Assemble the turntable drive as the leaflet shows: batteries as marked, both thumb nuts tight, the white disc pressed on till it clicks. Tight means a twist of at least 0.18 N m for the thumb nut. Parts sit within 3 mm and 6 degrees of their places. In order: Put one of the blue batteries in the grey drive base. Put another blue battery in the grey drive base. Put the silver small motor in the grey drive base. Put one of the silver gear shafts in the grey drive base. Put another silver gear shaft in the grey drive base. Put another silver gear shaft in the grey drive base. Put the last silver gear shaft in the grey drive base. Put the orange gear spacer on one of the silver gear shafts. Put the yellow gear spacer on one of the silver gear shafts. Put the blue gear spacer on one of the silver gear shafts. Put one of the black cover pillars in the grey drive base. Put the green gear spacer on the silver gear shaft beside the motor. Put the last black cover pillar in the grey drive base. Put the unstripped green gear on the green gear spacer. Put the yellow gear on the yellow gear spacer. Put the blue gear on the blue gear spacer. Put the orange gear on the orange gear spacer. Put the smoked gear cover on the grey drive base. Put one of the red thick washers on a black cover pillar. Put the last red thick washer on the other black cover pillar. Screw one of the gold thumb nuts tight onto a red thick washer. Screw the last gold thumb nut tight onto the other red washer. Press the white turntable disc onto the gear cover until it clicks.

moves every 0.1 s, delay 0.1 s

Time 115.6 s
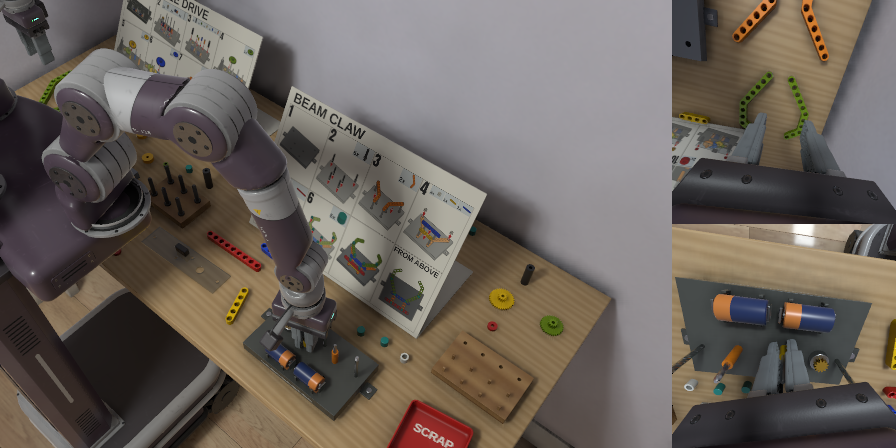C551 R488749387500600500407500537010e464627397 L330724557500600500422500563045e333607521

hold
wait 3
R500500500500500500514
R500498500500500500508
R500488500
R499475500
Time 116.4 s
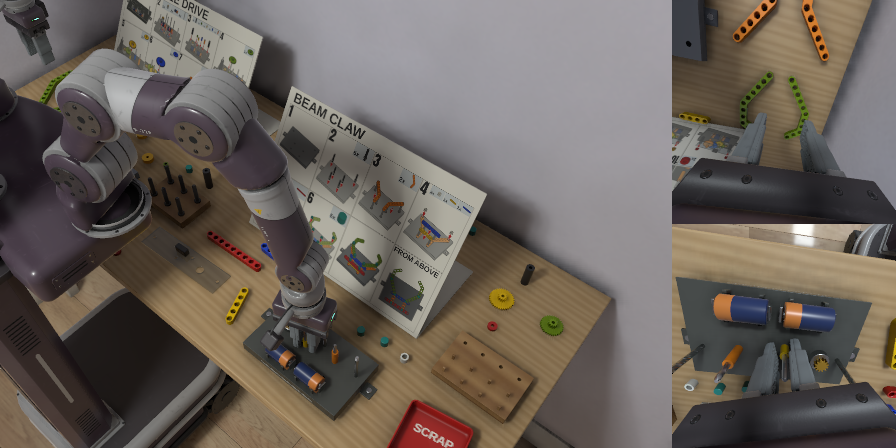C551 R488748387499600500407499537018e464627397 L331724557500600500422500563045e333607521

R499462501
R497455505499500500500
R490463521499502500500
R483477538500504500507
R480487548501505501500
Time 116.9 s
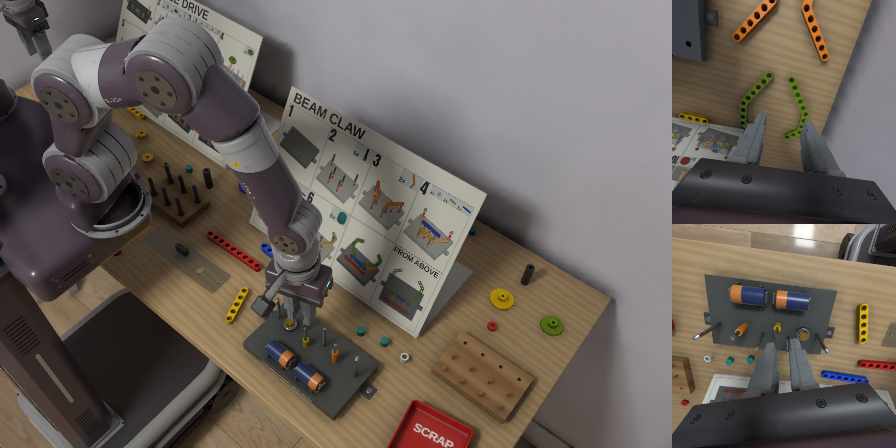C551 R486730392500600498408501538018e454613403 L331724557500600500422500563045e333607521

R479491550501505501500
R478493550501505500500
R478493551502505500500
R478493551502505500500
R479494551501505501500
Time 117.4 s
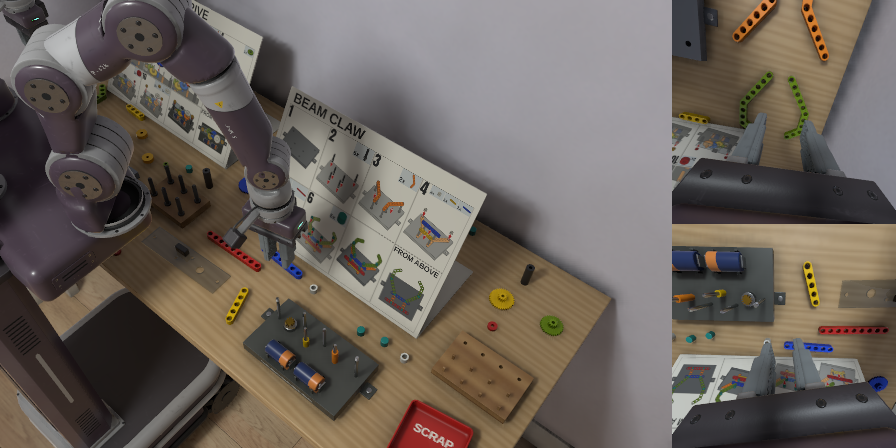C551 R475726418501600499412501547025e445606417 L331724557500600500422500563045e333607521

R479494551501505501500
R479495552502506501500
R479495552502506500500
R479496552502505500500
R481497552502505501500
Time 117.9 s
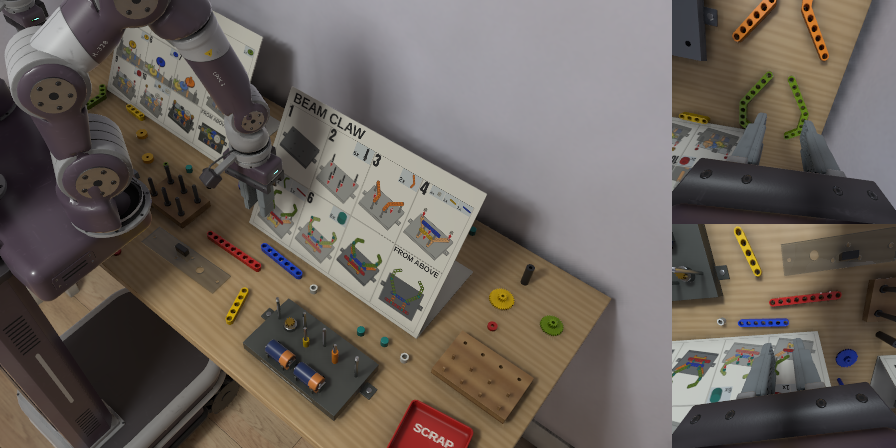C551 R464723445501600498417502556025e437603431 L331724557500600500422500563045e333607521

R483498552501505501500
R486500549501505501500
R489501545502504500500
R493502542502504500500
R496504540501504500500
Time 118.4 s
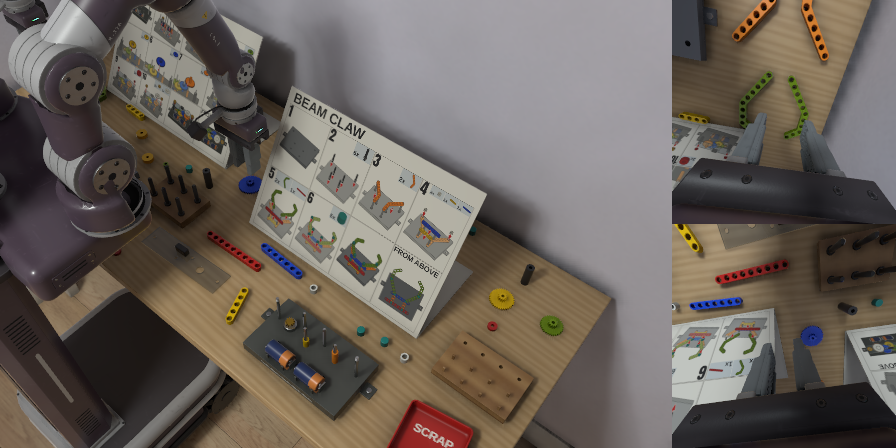C551 R457723470502600498422503562025e433605444 L331724557500600500422500563045e333607521

R501508540501504501500
R506512539502504501500
R511516537502504500500
R515519532501503500500
R518525527502503501500
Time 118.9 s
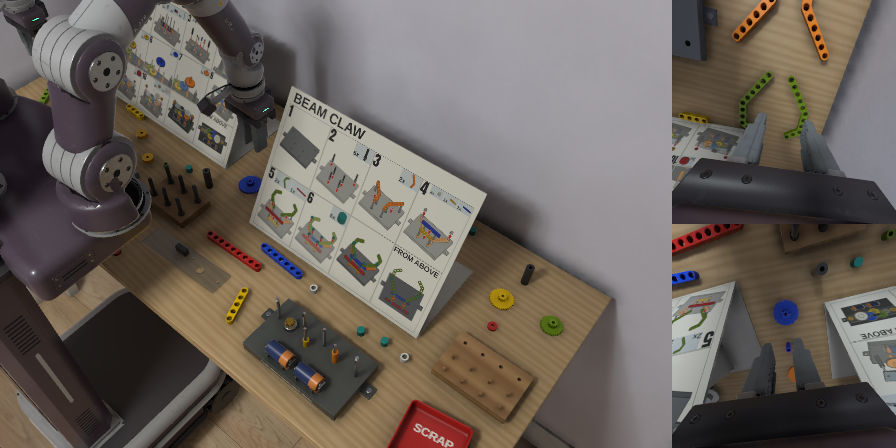C551 R460729490501600498427503568025e437612458 L330724557500600500422500563045e333607521

R519529522502503501500
R517527515502503500500
R513520509501502500500
R507511504501501500500
hold
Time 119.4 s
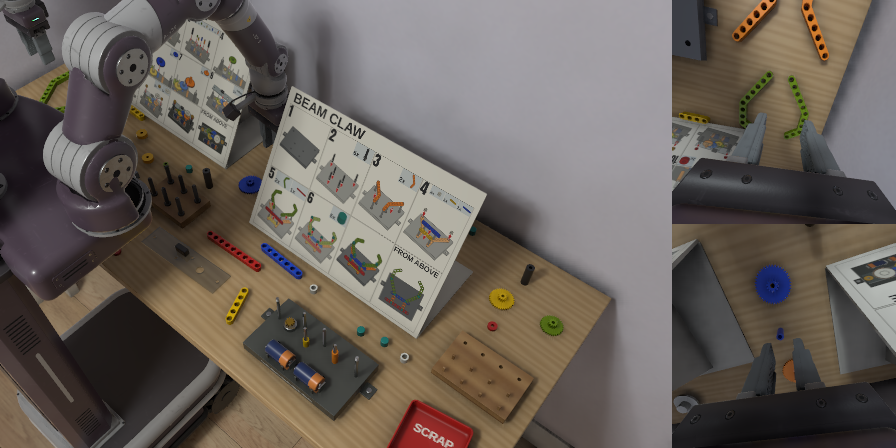C551 R468741499499600499430501571025e445625467 L331724557500600500422500563045e333607521

hold
hold
hold
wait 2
R500499498
hold
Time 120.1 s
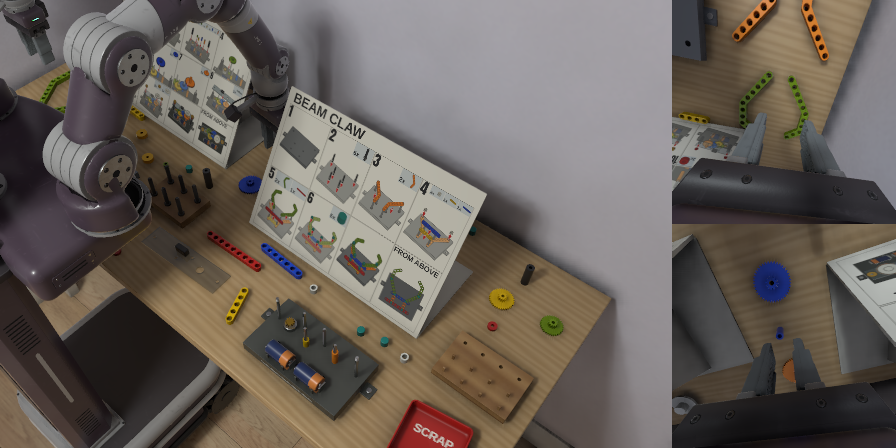C551 R468742499500600499430500571025e446626468 L330724557500600500422500563045e333607521

hold
hold
R499504497500497500500
R499508495500494500500
R499511494500493500500
R499513495501493500496
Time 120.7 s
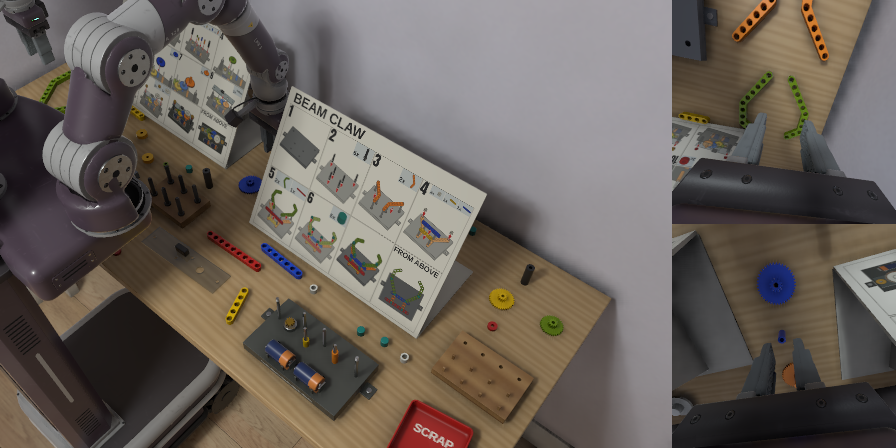C551 R468744498500600499426500567025e446627468 L330724557500600500422500563045e333607521

R499516497501495500500
R499517498
R500516498
R500512499
R500506499
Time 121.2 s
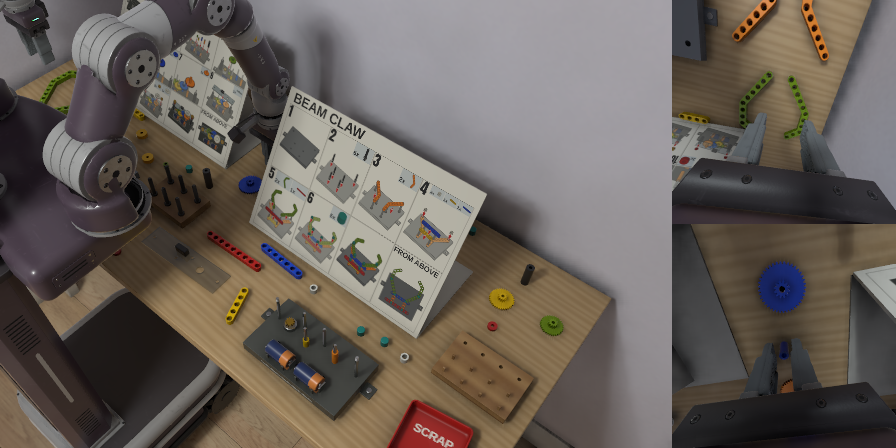C551 R468752497499600500422500563021e448633470 L331724557500600500422500563045e333607521

hold
hold
R500500499500500500479
hold
hold
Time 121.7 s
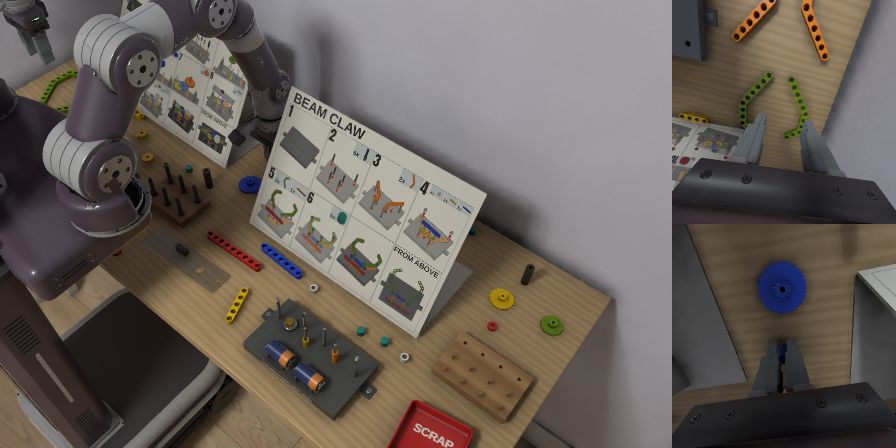C551 R468754497500600500422500563011e448635471 L330724557500600500422500563045e333607521

R500499499
hold
hold
R498487498
R496474497
R489465493499501499500
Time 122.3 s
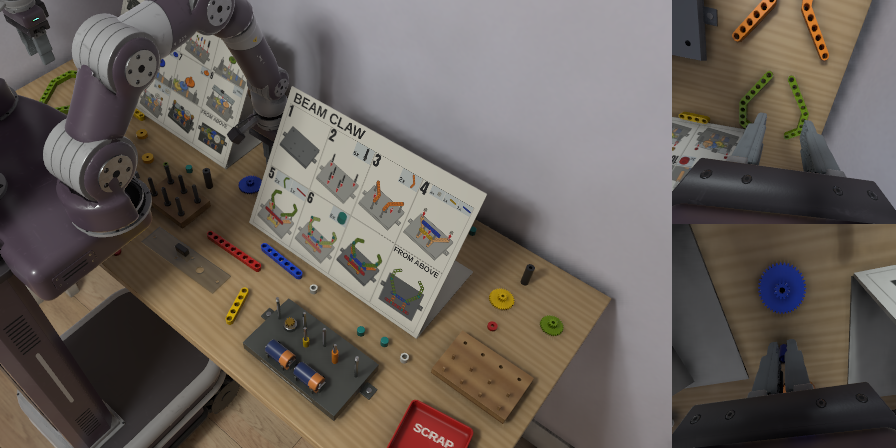C551 R467750497500600500422500563010e448633470 L331724557500600500422500563045e333607521

R483462488
R481462482499502499500
R483464478
R487470474499502500500
R491474469
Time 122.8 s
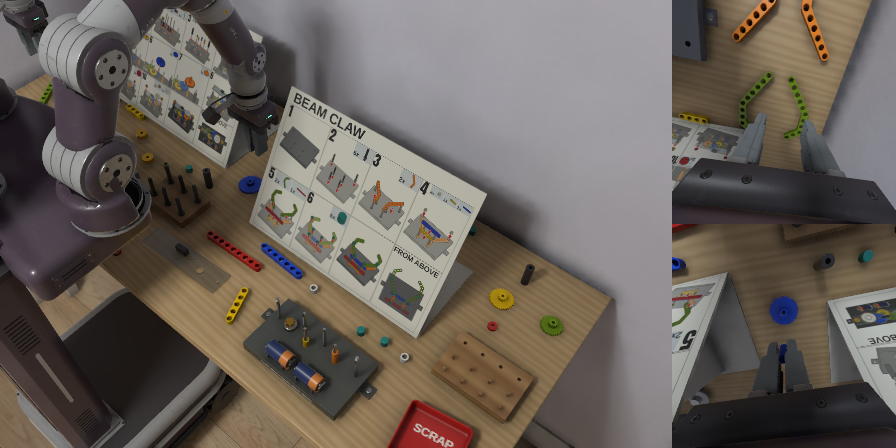C551 R459732489502600499424502565010e439616461 L330724557500600500422500563045e333607521

R495480464
R499484460499501501500
R504489456499502501500
R509493454
R514496449500502500500
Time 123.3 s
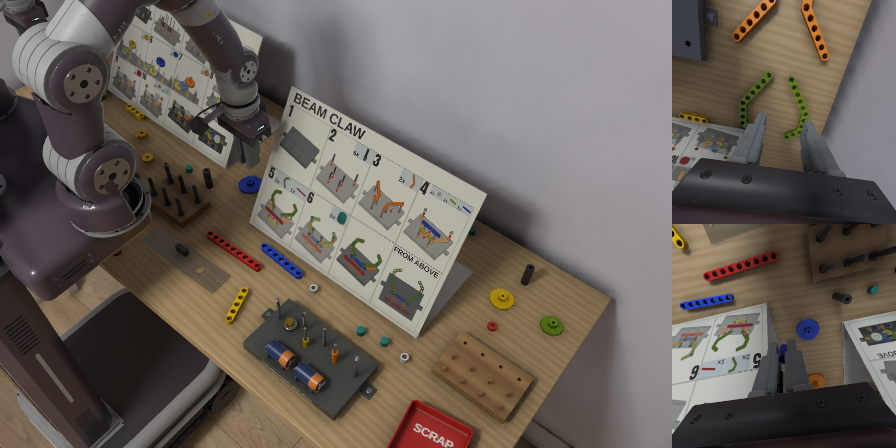C551 R459723469501600499426501567010e435606446 L330724557500600500422500563045e333607521

R518497445
R521499444499501500500
R523501444498501500500
R524502445
R525503445499502499500
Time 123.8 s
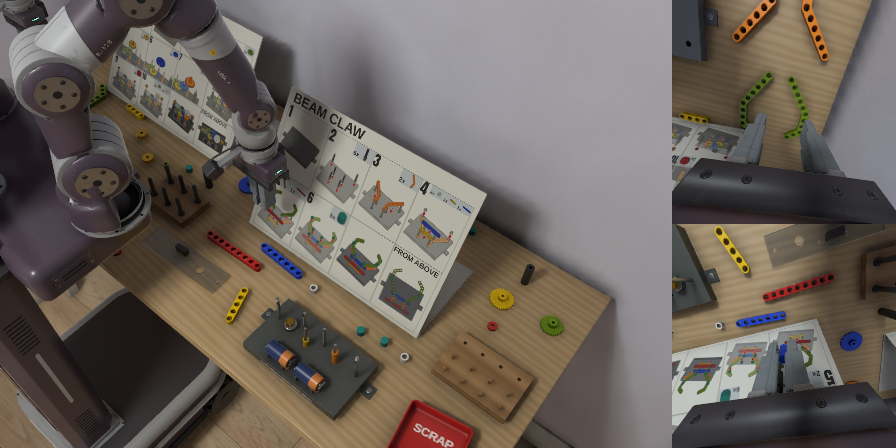C551 R469723442500600501427499568010e439603431 L330724557500600500422500563045e333607521

R525504445
R525504446498501499500
R526504445498501500500
R526504446498501500500
R526505446498502500500
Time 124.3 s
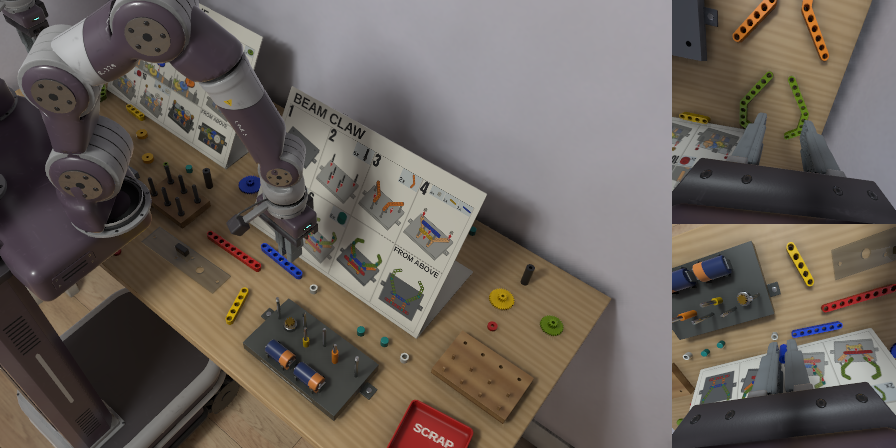C551 R482725414500600501428499570010e448606418 L331724557500600500422500563045e333607521

R526505446
R525505447
R523506452499501499500
R516512467
R508516483
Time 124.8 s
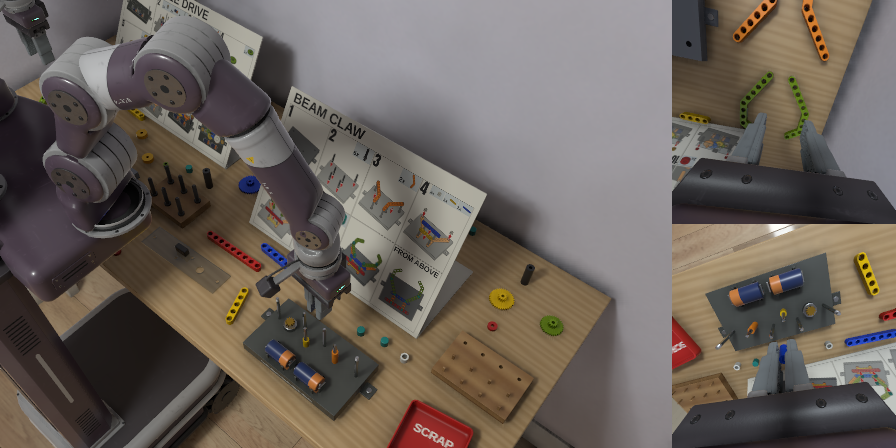C551 R495728389500600501430499571010e457613403 L331724557500600500422500563045e333607521

R502512494
R500504498
hold
hold
hold
R500500500
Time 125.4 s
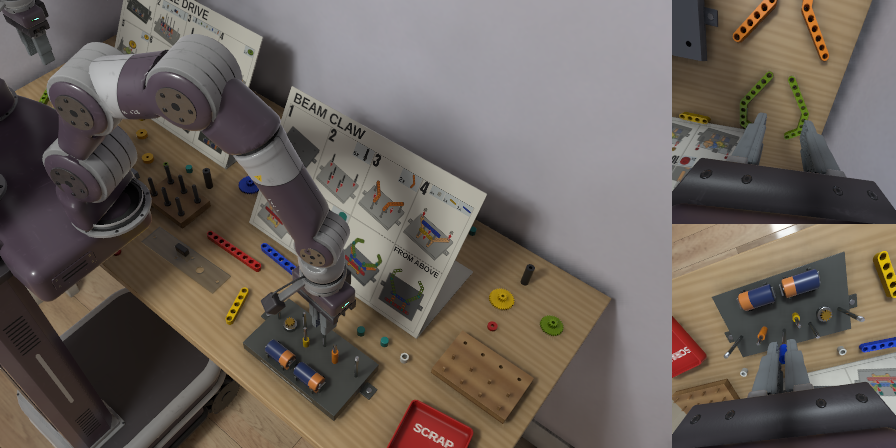C551 R496732386500600500430500571010e460617400 L331724557500600500422500563045e333607521

R500502500
R499504500
R499505500
R499505500
R499504500
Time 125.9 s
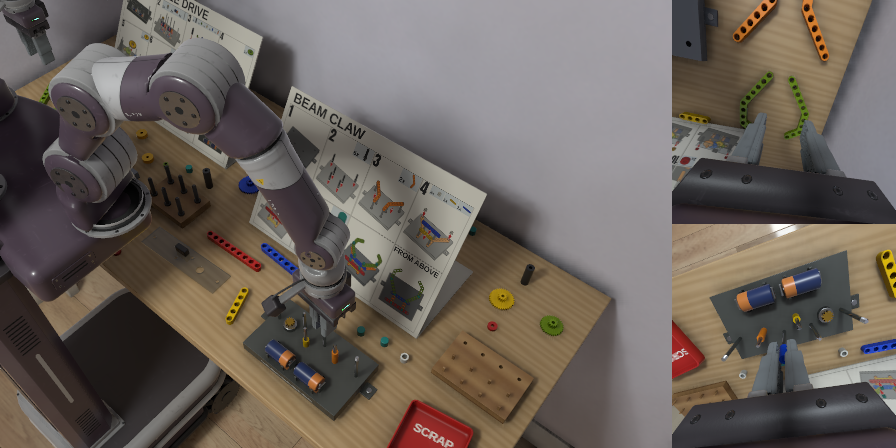C551 R496734386500600500430500571010e461618400 L331724557500600500422500563045e333607521

R500504500
R500505500
R500505500
R499505499
R499505499
